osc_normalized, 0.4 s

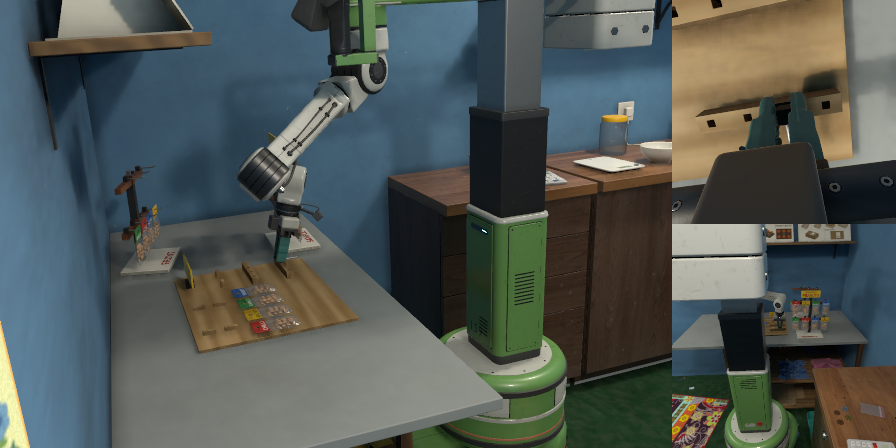R 534 -161 845, 24 1 -97, 3 -100 0, 13. Base. Camera 899 1550 1459, -29 -91 -29, -95 31 -6

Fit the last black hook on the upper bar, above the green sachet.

[0.003, -0.002, 0.070, 0.000, 0.000, 0.000, 0.83, 0.000, 0.000, 0.000]
